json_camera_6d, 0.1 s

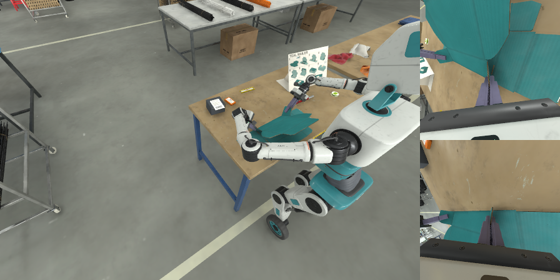R 579 -217 1320, -48 79 38, 84 29 46, 2. L 307 -81 1213, 56 27 79, -40 92 -3, 2. Base. Camera 1721, -1 -63 -78
{"right": {"position": [0.579, -0.217, 1.320], "rotation": [-0.251, -0.541, 0.802, 0.840, 0.291, 0.459], "gripper": 0.002}, "left": {"position": [0.307, -0.081, 1.213], "rotation": [0.727, 0.301, -0.617, -0.402, 0.915, -0.028], "gripper": 0.002}, "base": [0.000, 0.000, 0.000]}

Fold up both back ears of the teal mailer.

{"right": {"position": [0.576, -0.213, 1.317], "rotation": [-0.305, -0.628, 0.716, 0.849, 0.161, 0.503], "gripper": 0.000}, "left": {"position": [0.312, -0.082, 1.213], "rotation": [0.722, 0.419, -0.550, -0.523, 0.851, -0.038], "gripper": 0.000}, "base": [0.000, 0.000, 0.000]}
